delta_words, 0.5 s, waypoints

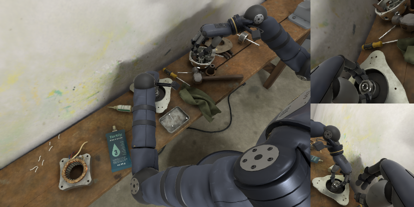R 146 580 584, -46 87 -20, -89 -46 6, 10, tips 15 34 125, 24 60 126, 7 59 126, -10 40 66, -22 39 60. L -27 739 528, 0 100 4, -10 4 -99, 25, tips 15 -26 124, 23 -65 126, 6 -66 125, -10 -43 56, -22 -41 51. Base. Camera 783, -3 85 53, 100 3 0

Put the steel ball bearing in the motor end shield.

R right 0 open 1t500499500i499500500m500500500r500500500l500500500 L down 5 tipright 1 close 15t502486497i499509498m500505498r500500500l501501500 B500500500
